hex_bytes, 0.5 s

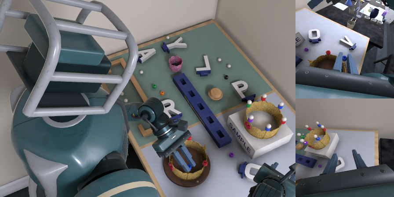R 392 1005 482, 51 59 62, 77 1 -64, 47. L 117 1030 518, 55 62 -56, -72 1 -69, 15. Base. Camera 1145, -1 80 60, 100 1 0

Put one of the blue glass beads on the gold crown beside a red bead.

8008008008008008009377AD802841800800800FFF800800800
